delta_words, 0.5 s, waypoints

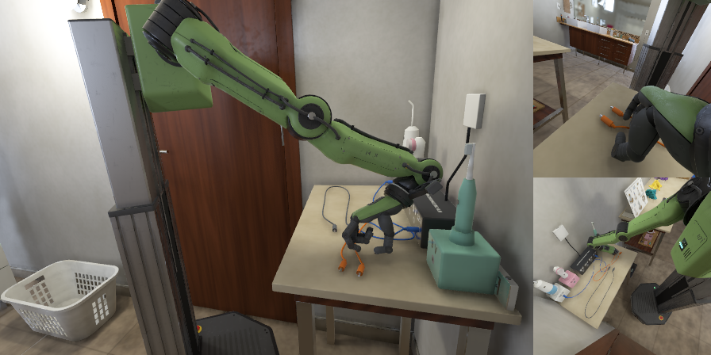R 196 348 525, -18 93 -32, -97 -12 20, 14, tips 17 26 107, 17 68 108, 6 43 74, -10 40 66. Base. Camera 373, -2 27 96, 100 9 0

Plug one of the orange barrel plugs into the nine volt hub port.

R left 17 down 21 near 27 tipnear 2 tipright 1 open 1t500499500i500500500m500500500r500500499 B500500500
